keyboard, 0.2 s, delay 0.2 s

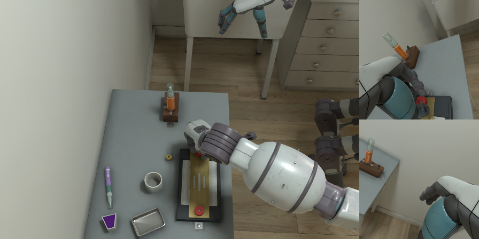R 218 877 1009, 0 100 0, -98 0 20, 119, tips 21 -14 152, 30 130 154, 6 130 155. L 63 1011 611, -1 100 1, 48 1 -88, 15, tips 27 -39 153, 35 -75 155, 8 -73 153. Base. Camera 1054, 0 81 59, 100 0 0

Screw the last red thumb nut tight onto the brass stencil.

L> e3 x15 thumb -3 1 0
